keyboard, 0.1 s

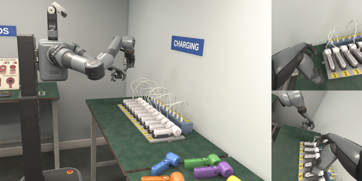R -48 303 1662, -8 100 -1, 21 3 98, 33, tips 17 13 110, 27 80 112, 6 44 75, -13 40 67. L -115 434 1913, 21 93 -31, -84 1 -54, 32, tips 17 -13 110, 27 -79 112, 6 -43 75, -13 -40 66. Base. Camera 627, 1 25 97, 100 -5 0

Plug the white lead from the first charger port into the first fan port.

R> a1 s1 L> a3 r2 s1
